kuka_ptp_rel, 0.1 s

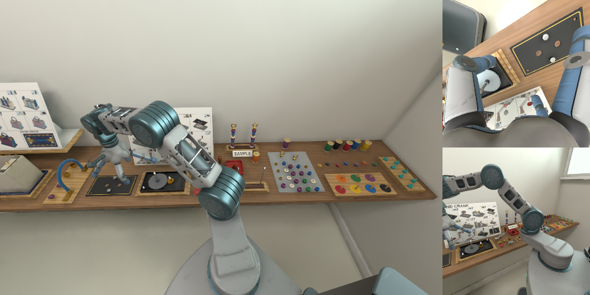R joints 31 -52 39 75 0 67 45, 639 79 120, -1 0 -100, 91 -41 -1, 110, tips 0 -64 158, 123 0 139, 0 64 158, -123 0 139. Torso joints 568. Base. Head -43 45. Camera -1 107 742, 52 -48 -71, -68 -73 0

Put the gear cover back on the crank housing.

PTP_REL {A1 -3.08, A2 2.84, A3 3.63, A4 -5.89, A5 -0.67, A6 2.31, A7 4.45}
GRIP(101.6)
SET_thumb({thumb_x 0.0, thumb_y 1.0, thumb_z 0.1})
SET_index({index_x 1.0, index_y 0.0, index_z 0.2})
SET_middle({middle_x 0.0, middle_y -1.3, middle_z 0.0})
